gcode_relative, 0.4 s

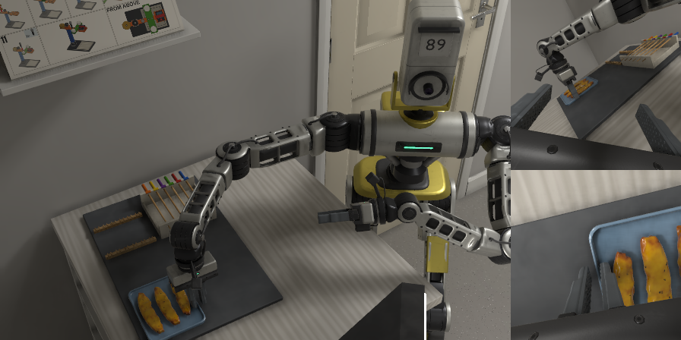R 491 -545 35, 8 5 -100, 56 -83 0, 14. L 316 -245 166, 10 -99 -12, -77 -1 -64, 110. Base. Camera 1477 -255 1258, -77 -10 -63, -10 99 -4

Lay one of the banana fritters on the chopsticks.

T1 G91 G1 X1.0 Y-0.3 Z-4.9
